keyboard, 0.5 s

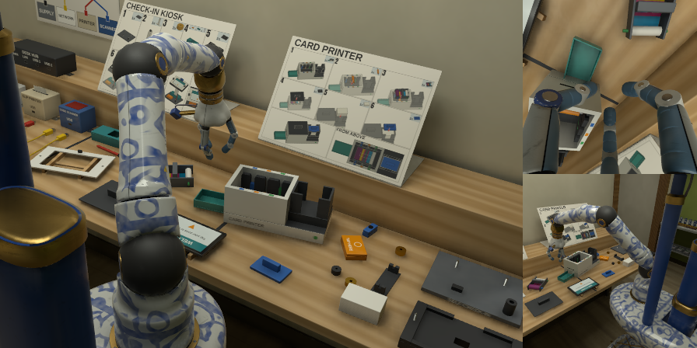R -77 666 1280, 7 99 14, 36 -15 92, 37, tips 0 -27 147, 23 13 146, -23 13 147. Base. Camera 817, 3 50 87, 100 -7 0

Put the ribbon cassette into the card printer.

> a56 f5 w36 k4 q53 l1 x1
